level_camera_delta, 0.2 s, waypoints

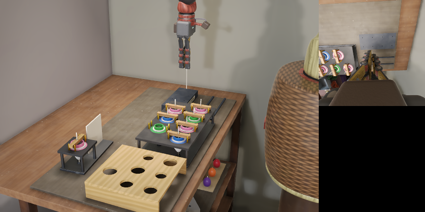R 104 484 1476, 0 100 0, 39 0 92, 1. Base. Camera 687, 0 41 91, 100 0 0

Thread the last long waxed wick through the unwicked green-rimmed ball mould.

R484488448499500500499 B500500500
